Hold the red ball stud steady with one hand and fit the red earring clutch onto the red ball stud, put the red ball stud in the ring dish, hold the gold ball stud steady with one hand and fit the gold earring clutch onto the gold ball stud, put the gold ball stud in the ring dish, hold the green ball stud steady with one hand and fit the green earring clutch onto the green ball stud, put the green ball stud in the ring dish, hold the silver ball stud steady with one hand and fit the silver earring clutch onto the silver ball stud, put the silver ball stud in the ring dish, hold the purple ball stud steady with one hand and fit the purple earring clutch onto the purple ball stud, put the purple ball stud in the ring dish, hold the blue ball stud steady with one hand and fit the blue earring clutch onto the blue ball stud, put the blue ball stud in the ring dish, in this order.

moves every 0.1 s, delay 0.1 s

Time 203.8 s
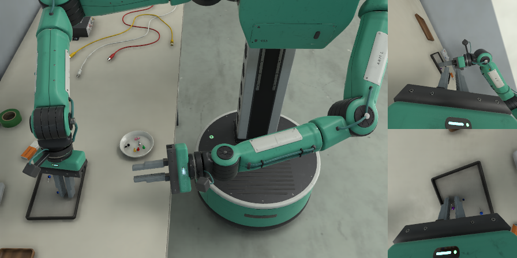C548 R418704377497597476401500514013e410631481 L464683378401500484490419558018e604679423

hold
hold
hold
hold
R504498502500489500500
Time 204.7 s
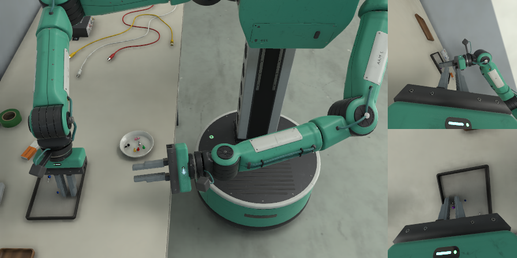C548 R420704378501597476400500495013e410631481 L464683378401500484490419558018e604679423

hold
hold
R501497501
R502485500
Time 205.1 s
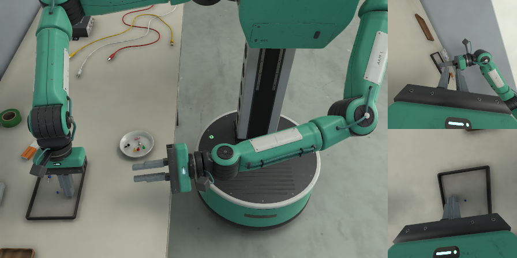C548 R420704378502597476400500495000e410631481 L464683378401500484490419558018e604679423

R506472499499500500500
R519465495496499500500
R533465490492497500500e499493501
R543468487488496499500
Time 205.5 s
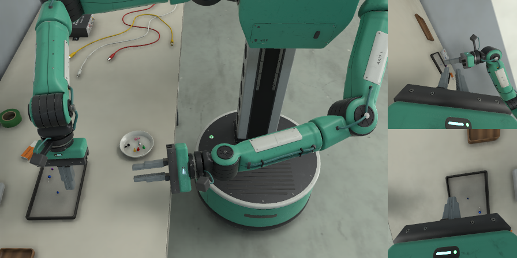C548 R425693376502596472400500494000e410629482 L464683378401500484490419558018e604679423

R547471486487495499500
R548475487487495498500
R549477487487495498500
R551481492491497499500
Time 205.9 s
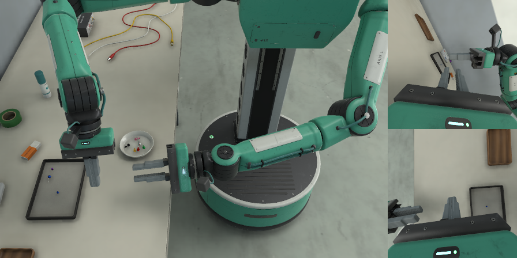C548 R444682370506589455401500487000e410628482 L464683378401500484490419558018e604679423

R551485497495498500500
R542492501
R530498505
R517501507500500499500
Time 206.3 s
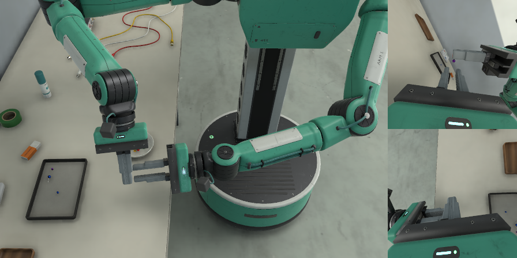C548 R464677369507586449401499485000e412629476 L464683378401500484491419558018e604679423

R508502507
R503502507
R501502505
hold
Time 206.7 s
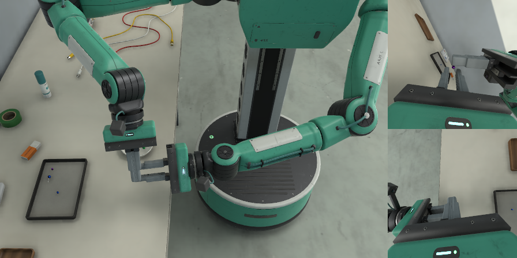C548 R466678371508586449401500485000e411629476 L464683378401500484490419558018e604679423

hold
hold
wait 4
R501499503
R500500504
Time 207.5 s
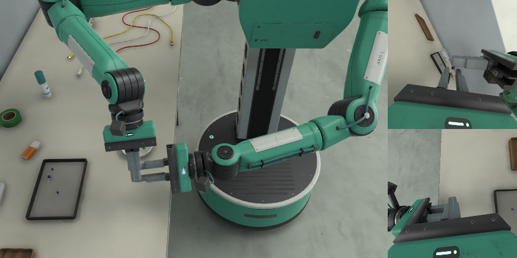C548 R466679372508586449401500485000e411629477 L464683378401500484490419558018e604679423

R500500504
R500500503
hold
hold
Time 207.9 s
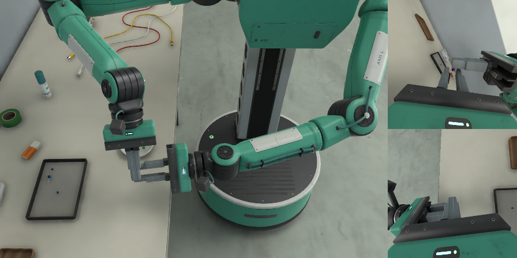C548 R465679373508586449401500485000e411629478 L464683378401500484490419558018e604679423

L501499501500500500482
hold
hold
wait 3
R501499501500500500514
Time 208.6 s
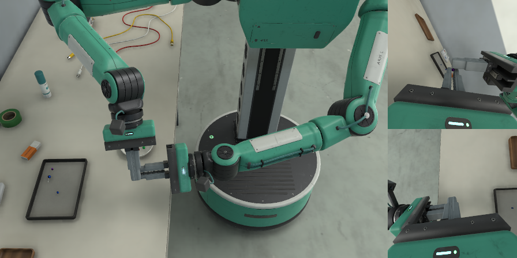C548 R465679373508586449401500485000e411629478 L464683378401500484490419558006e604679423

R501499501500500500513
hold
hold
R502496499
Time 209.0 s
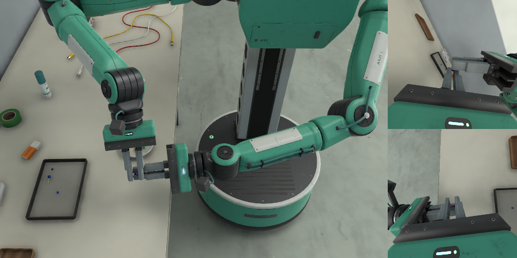C548 R465679373508586450401500485013e411629478 L464683378401500484490419558006e604679423

R502492495e502498492
R496490492e501495494
R483492492
R469498499 L501498501496500500500
